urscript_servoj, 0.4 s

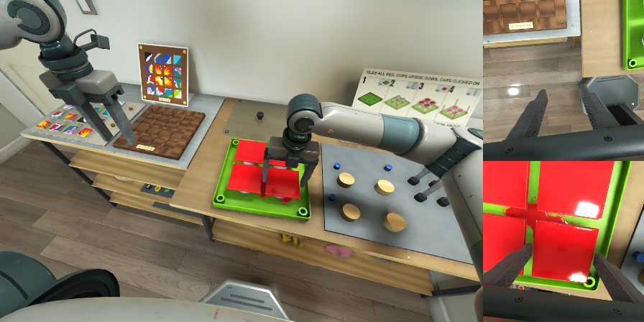R joints 77 26 -82 117 -99 98 -90, 497 -63 77, 0 0 -100, 0 -100 0, 112. L joints 138 71 -122 127 109 -92 52, 431 389 257, 0 0 -100, 0 -100 0, 60. Torso joints 666. Base. Camera 131 15 587, 63 11 -76, 17 -99 0
servoj([1.3491, 0.4537, -1.4241, 2.0483, -1.7312, 1.7048, -1.5704]) # right
rq_move(31) # right
servoj([2.4021, 1.2351, -2.1310, 2.2132, 1.9090, -1.6073, 0.9082]) # left
rq_move(135) # left
set_torso([0.666])
set_base([0.000, 0.000, 0.0000])

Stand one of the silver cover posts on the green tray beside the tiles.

servoj([1.3901, 0.6225, -1.3511, 2.1066, -1.6431, 1.7375, -1.4422]) # right
servoj([2.4024, 1.2332, -2.1305, 2.2143, 1.9099, -1.6069, 0.9107]) # left
set_base([0.000, 0.000, 0.0003])
